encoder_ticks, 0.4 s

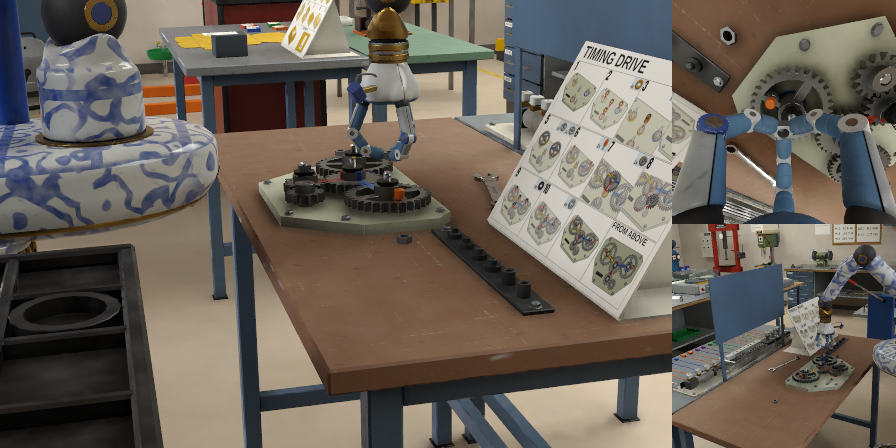R joints -26 38 -25 111 25 37 -118, 491 39 94, 0 -1 -100, -23 97 -1, 14, tips 0 -16 131, 13 7 131, -13 7 131. Torso joints 579. Base. Camera 71 -1472 452, 21 94 -28, 97 -22 -3
1757,2478,1760,3311,2332,2468,701,14,0,-16,131,13,7,131,-13,7,131,579,0,0,2048

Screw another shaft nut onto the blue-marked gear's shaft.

1764,2488,1799,3302,2308,2449,633,0,0,-11,128,6,4,127,-5,3,127,579,0,0,2048
